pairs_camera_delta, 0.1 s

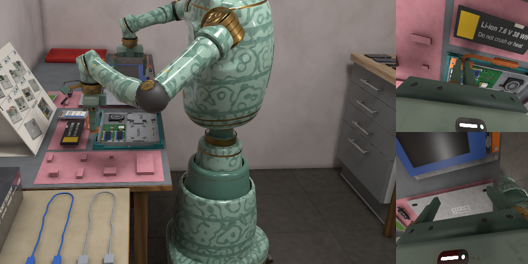R -299 -264 1961, -4 91 41, 99 -2 14, 110. L -345 -19 1458, -6 92 40, -13 -40 91, 7. Base. Camera 1446, 5 -92 -40

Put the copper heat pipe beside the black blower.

R: position x=+0 y=+0 z=+0 | L: position x=+15 y=-19 z=+46 rotation rx=+0.1 ry=+0.2 rz=-0.5 grip=-3 | base forward=+0 left=+0 turn_left=+0.0
